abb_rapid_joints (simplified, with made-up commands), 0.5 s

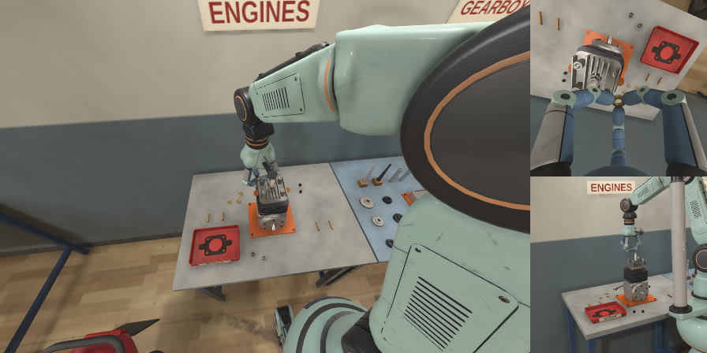R joints -23 9 104 -2 60 -52, 402 170 307, 0 1 -100, 25 97 1, 15, tips 0 -15 132, 13 8 132, -13 8 132. Torso joints 296. Base. Head -8 50. Camera 47 199 744, 64 -9 -77, -14 -99 0
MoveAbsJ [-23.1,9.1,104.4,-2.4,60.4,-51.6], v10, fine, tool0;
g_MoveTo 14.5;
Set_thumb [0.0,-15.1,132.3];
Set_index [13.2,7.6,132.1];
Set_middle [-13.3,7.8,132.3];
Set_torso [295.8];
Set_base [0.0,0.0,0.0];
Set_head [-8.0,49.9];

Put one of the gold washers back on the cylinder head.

MoveAbsJ [-21.6,8.7,109.5,-2.5,56.0,-52.8], v80, fine, tool0;
g_MoveTo 0.0;
Set_thumb [0.0,-8.4,127.4];
Set_index [3.2,1.6,125.1];
Set_middle [-3.3,0.8,125.2];
Set_base [0.1,-0.1,0.0];
